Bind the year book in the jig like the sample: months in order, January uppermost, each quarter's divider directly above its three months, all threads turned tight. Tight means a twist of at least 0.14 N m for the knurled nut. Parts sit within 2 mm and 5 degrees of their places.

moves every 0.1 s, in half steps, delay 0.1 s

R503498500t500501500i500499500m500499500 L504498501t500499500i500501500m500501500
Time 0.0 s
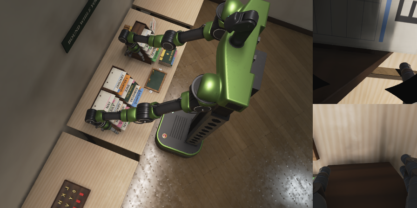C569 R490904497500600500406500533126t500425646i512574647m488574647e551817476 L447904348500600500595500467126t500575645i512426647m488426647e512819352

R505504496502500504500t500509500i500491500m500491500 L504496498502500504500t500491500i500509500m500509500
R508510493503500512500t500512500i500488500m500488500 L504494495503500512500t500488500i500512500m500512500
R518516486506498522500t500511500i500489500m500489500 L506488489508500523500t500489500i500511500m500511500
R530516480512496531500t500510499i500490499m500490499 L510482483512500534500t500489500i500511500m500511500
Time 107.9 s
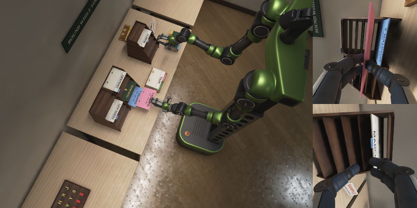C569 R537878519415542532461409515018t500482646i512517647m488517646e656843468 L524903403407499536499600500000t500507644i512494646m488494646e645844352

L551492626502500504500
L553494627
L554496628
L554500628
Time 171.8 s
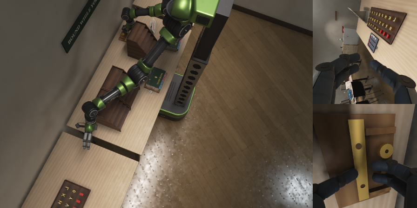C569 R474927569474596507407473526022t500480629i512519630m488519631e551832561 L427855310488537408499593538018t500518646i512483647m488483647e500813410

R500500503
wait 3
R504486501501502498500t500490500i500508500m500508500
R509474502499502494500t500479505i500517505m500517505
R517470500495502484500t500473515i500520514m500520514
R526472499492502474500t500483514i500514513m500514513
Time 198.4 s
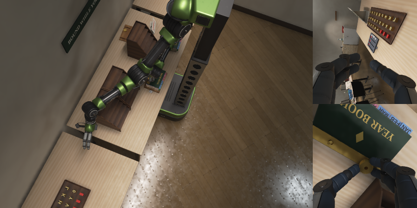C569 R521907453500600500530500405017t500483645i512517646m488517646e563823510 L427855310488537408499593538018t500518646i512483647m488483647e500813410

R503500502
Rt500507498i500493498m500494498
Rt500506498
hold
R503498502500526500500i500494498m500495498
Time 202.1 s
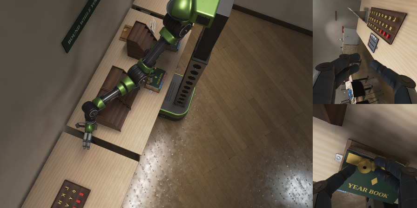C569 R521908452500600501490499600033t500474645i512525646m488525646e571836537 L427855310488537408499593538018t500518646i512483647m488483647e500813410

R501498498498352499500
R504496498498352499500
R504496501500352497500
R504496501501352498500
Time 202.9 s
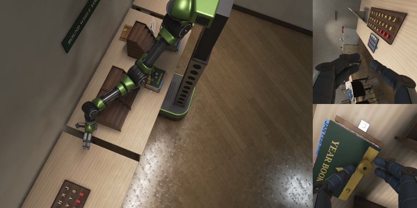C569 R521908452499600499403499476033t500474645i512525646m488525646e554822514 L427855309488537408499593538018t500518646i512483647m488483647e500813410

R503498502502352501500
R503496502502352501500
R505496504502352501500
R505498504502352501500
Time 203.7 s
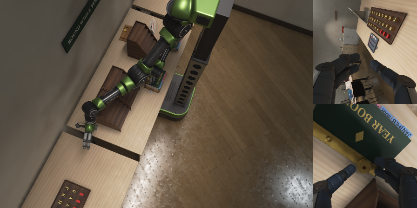C569 R521908452500600499547499412033t500474645i512525646m488525646e564824510 L427855310488537408499593538018t500518646i512483647m488483647e500813410

R500498503502352501500
R502498501500352503500
R502498501500354503500
R503498502499354502500
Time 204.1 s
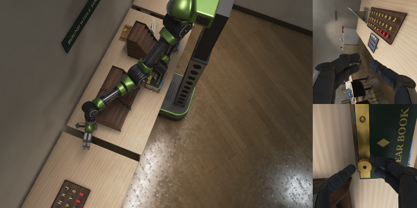C569 R521908452501600500598499479033t500474645i512525646m488525646e572832524 L427855310488537408499593538018t500518646i512483647m488483647e500813410

R502498501499358502500t500507500i500492500m500493500
R502500501498366503500t500501500i500500501m500500501
R500500500496382502500t500504499i500497499m500497499
R500500500496418502500t500504500i500495500m500495500
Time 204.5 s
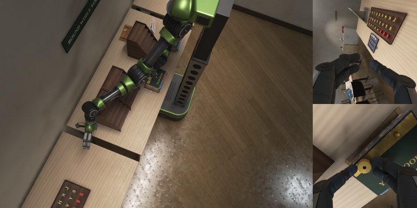C569 R521908452501600501583499556028t500477645i512522647m488522647e576836536 L427855310488537408499593538018t500518646i512483647m488483647e500813410

R498498499t500503501i500495500m500495500
R500498500499484502500t500503501
Rt500504500i500495500m500496500
Rt500501500i500499500m500499500
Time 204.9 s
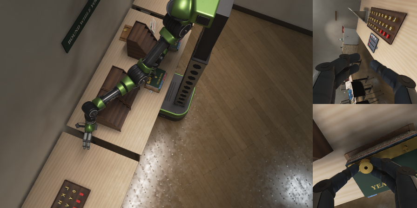C569 R521908452500600500565500576021t500481646i512519647m488518647e576837539 L427855310488537408499593538018t500518646i512483647m488483647e500813410

Rt500504499i500496499m500497499
R503500502500520500500t500507497i500493497m500495498
R503500502500558500500t500508497m500494498
R503500502500592500500t500509497i500492497m500493498
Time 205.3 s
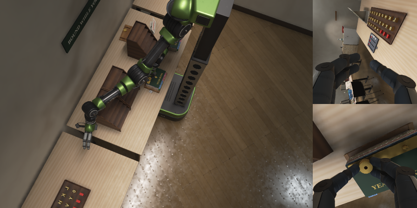C569 R521908452500600500569500572018t500482645i512517646m488517646e576837539 L427855310488537408499593538018t500518646i512483647m488483647e500813410

R503500502500620500500i500493498
R503500502500636500500t500510496i500493498
R503498502500644503500t500511496i500492498m500494498
R503498502500648503500t500512496m500493498
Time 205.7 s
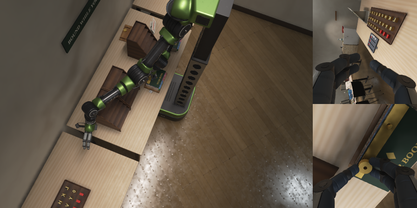C569 R521908452501600500599499514017t500482645i512516646m488515646e575836533 L427855310488537408499593538018t500518646i512483647m488483647e500813410

R503498502502650501500
R503498502502650501500
R503498502503650500500
R503498502503650500500
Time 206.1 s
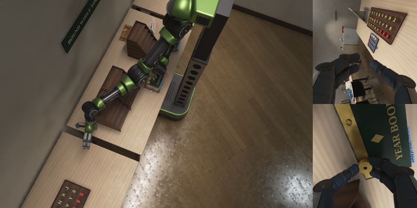C569 R521908452500600498582499442016t500482645i512516646m488515646e570830519 L427855310488537408499593538018t500518646i512483647m488483647e500813410

R503498502501648498500
R503498502501648498500
R504498501501648498500
R504498501502650497500
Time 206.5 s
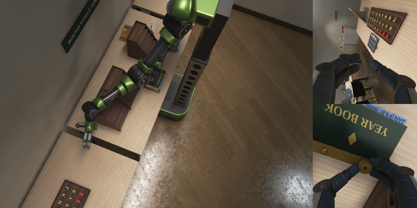C569 R521908452499600499500499400016t500482645i512516646m488515646e561821508 L427855310488537408499593538018t500518646i512483647m488483647e500813410

R504498501501650496500
R504498501500650497500
R504498501500650497500
R504498501498650499500
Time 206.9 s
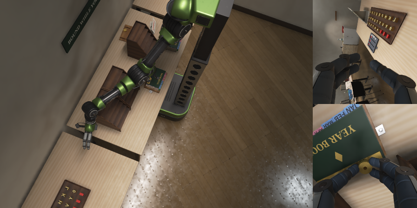C569 R521908452499600500431499427016t500482645i512516646m488515646e553817506 L427855310488537408499593538018t500518646i512483647m488483647e500813410

R503498500497650498500
R503498500497650498500
R503498500497650498500
R503498500497650498500
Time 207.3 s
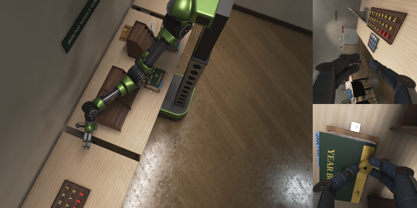C569 R521908452498600501401498515016t500482645i512516646m488515646e556825518 L427855310488537408499593538018t500518646i512483647m488483647e500813410

R501498498497650498500
R500498500496650499500
R500498500497648500500
R502498501497646500500
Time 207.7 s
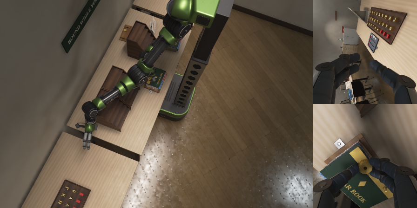C569 R521908452500600501447499585016t500482645i512516646m488515646e565833530 L427855309488537408499593538018t500518646i512483647m488483647e500813410

R502498501496638502500
R502498501496628502500
R501496498496602502500t500507498i500496499m500496499
R503498500496562502500t500501500i500499500m500499500
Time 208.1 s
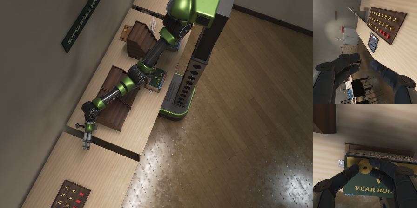C569 R521908452500600502514498599016t500482645i512516646m488515646e573837538 L427855309488537408499593538018t500518646i512483647m488483647e500813410

Rt500499500i500501500m500501500
Rt500497500i500502500m500502500
Rt500496500i500504500m500504500
Rt500493500i500508500m500508500
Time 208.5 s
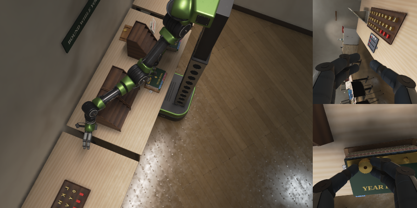C569 R521908452500600500540500592021t500480645i512518647m488517647e575837540 L427855310488537408499593538018t500518646i512483647m488483647e500813410

R502498501t500495500
hold
R502498501500496500500i500502500
R503498502500468500500
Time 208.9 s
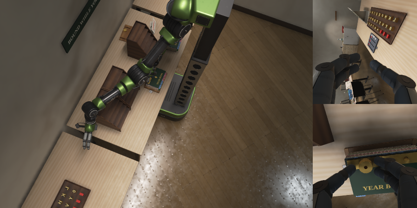C569 R521908452500600500540500592033t500474645i512525647m488524647e575837540 L427855309488537408499593538018t500518646i512483647m488483647e500813410

R503498502500432500500
R502496501500398500500
R503496500500374500500
R501496498499360502500
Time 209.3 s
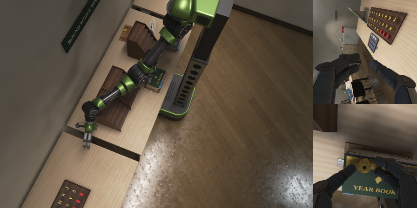C569 R521908452500600501502499600034t500474645i512525647m488525647e573837539 L427855310488537408499593538018t500518646i512483647m488483647e500813410

R501498498497354500500
R501498498498352499500
R503496500498352499500
R504496501500352497500
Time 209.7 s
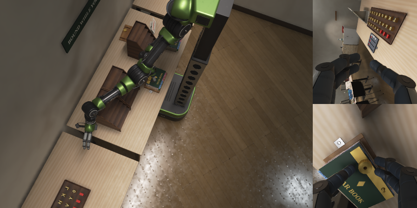C569 R521908452499600501427499568034t500474645i512525647m488525647e564833530 L427855310488537408499593538018t500518646i512483647m488483647e500813410

R504496501501352498500
R504496501501352498500
R503496502501352498500
R505496504501352498500
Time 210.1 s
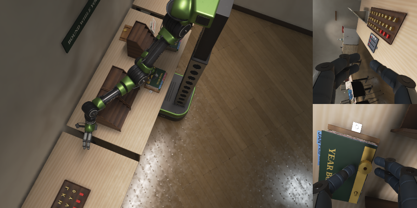C569 R521908452499600499401499489034t500474645i512525647m488525647e555825517 L427855309488537408499593538018t500518646i512483647m488483647e500813410

R505496504503352500500
R505498504502352501500
R505498504502352501500
R503498502502352501500
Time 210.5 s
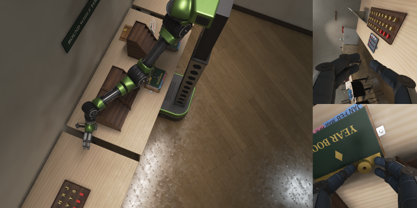C569 R521908452499600499443499418034t500474645i512525647m488525647e554818506 L427855309488537408499593538018t500518646i512483647m488483647e500813410

R503498502502352501500
R503496502502352501500
R502498504503352502500
R502498504503352502500
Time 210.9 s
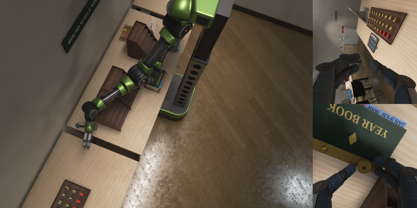C569 R521908452500600498515498401034t500474645i512525647m488525647e561821508 L427855310488537408499593538018t500518646i512483647m488483647e500813410

R502498504503352502500
R502498501500352503500
R502498501500352503500
R502498501500352503500
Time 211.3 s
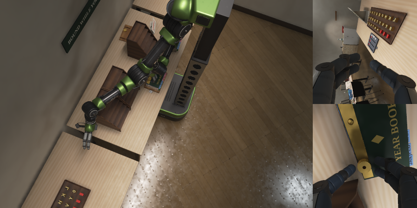C569 R521908452501600500585499447034t500474645i512525647m488525647e570830519 L427855310488537408499593538018t500518646i512483647m488483647e500813410

R503498502499352502500
R502498501499358502500t500507500i500491500m500492500
R502498501499366502500t500502500i500498500m500499500
R500500500496380502500t500506499i500495499m500496499
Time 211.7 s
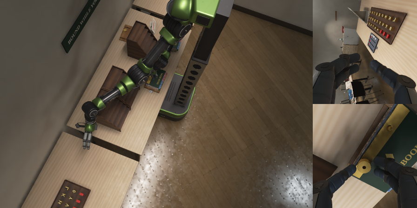C569 R521908452501600501596499529032t500475645i512524647m488524647e575836533 L427855310488537408499593538018t500518646i512483647m488483647e500813410

R500500500496414502500t500505500i500494499m500495500
Rm500495500
R500498500499482502500t500498500i500495500m500496500
Rt500501500i500499500m500499500
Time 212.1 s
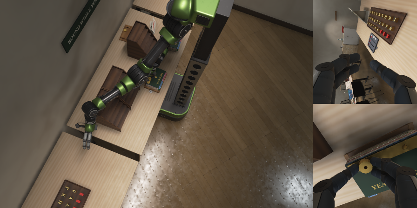C569 R521908452500600500567500575020t500481646i512518647m488518647e576837539 L427855310488537408499593538018t500518646i512483647m488483647e500813410

Rt500506498i500496499m500497499
Rt500511497i500493497m500494498
R502500501500518500500t500512495i500490496m500492497
R503500502500554500500t500509497i500491497m500493498
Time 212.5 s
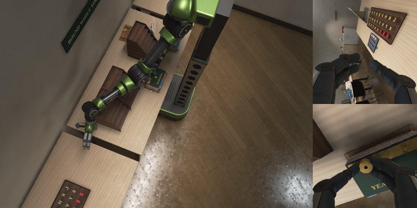C569 R521908452500600500565500576018t500482645i512518647m488517646e576837539 L427855310488537408499593538018t500518646i512483647m488483647e500813410

R503500502500588500500t500507498i500492498m500494499
R505500504500616500500m500495498
R503500502500634500500t500509497m500495498
R503500502500644503500t500511496i500492497m500494498
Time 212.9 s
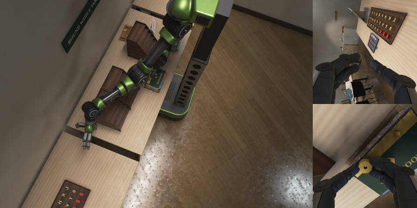C569 R521908452501600500593499536017t500481645i512516647m488515646e576836535 L427855310488537408499593538018t500518646i512483647m488483647e500813410

R503500502500648503500t500513495i500492497m500494498
R503500502502650501500
R503498502502650501500
R503498502503650500500t500512496
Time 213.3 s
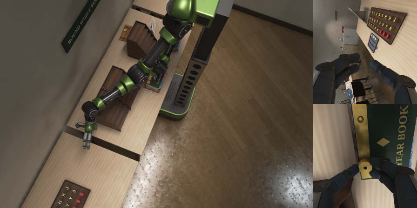C569 R521908452500600499589499454016t500482645i512516646m488515646e572832523 L427855310488537408499593538018t500518646i512483647m488483647e500813410

R505498504503650500500
R506498502501650498500
R506498502501650498500
R506498502501648498500
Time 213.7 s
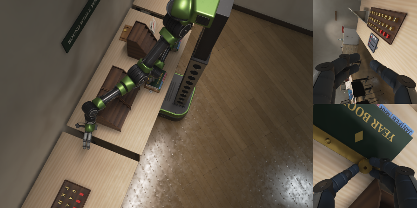C569 R521909452499600498522499403016t500482645i512516646m488515646e563823510 L427855310488537408499593538018t500518646i512483647m488483647e500813410

R504498501502648497500
R504498501501648496500
R504498501500650497500
R504498501500650497500
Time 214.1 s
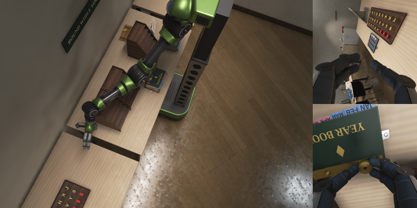C569 R521909452499600499442499419016t500482645i512516646m488515646e555817505 L427855310488537408499593538018t500518646i512483647m488483647e500813410

R504498501500650497500
R503498500500650497500
R503498500497650498500
R503498500497650498500
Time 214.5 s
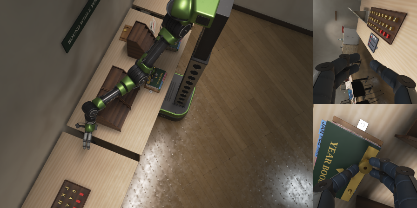C569 R521909452499600501402499481016t500482645i512516646m488515646e554822513 L427855310488537408499593538018t500518646i512483647m488483647e500813410

R503498500496650499500
R501498498498650499500
R501498498497650500500
R500498500497650500500
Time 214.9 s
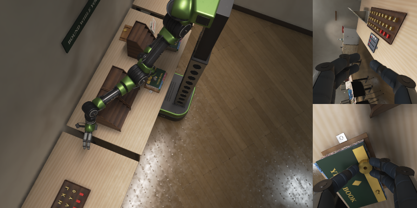C569 R521909452499600502429498570016t500482645i512516646m488515646e562831527 L427855310488537408499593538018t500518646i512483647m488483647e500813410

R502498501496648502500
R502498501494638501500
R502498501496628502500
R501498498496604502500t500507498i500496499m500496499
